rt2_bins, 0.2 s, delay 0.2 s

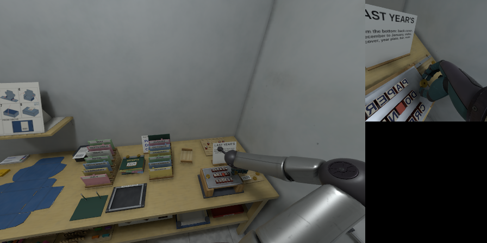R 478 -219 108, -1 0 -100, 45 -89 0, 27, tips 15 26 124, 24 68 125, 6 69 125, -10 40 66, -21 39 59. Base. Camera 31 146 785, 84 -6 -54, -7 -100 0

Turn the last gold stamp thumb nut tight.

0 128 128 128 128 128 128 211 128 131 127 127 128 127 128 128 127 128 128 128 128 128 128 128 128 128
